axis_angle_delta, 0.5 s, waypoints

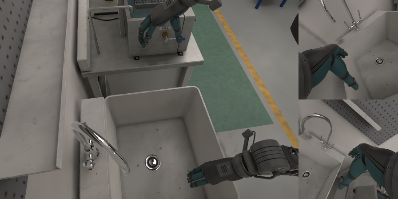R 569 -101 1247, 0 0 -100, 100 0 0, 96, tips 15 -12 123, 21 105 124, 4 106 125, -13 106 122. L 463 270 984, 0 0 -100, -100 0 0, 96, tips 15 12 123, 21 -106 124, 4 -106 125, -13 -107 122. Camera 710 365 1667, -13 -52 -85, -98 17 4

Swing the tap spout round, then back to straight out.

right position: 3.2 6.5 0.0; rotation: -0.31 -0.52 0.80 13.3; gripper: 6.5; thumb: 0.0 1.7 0.1; index: 0.0 -1.8 0.1; middle: 0.0 -1.8 0.0; ring: 0.0 -1.7 0.0
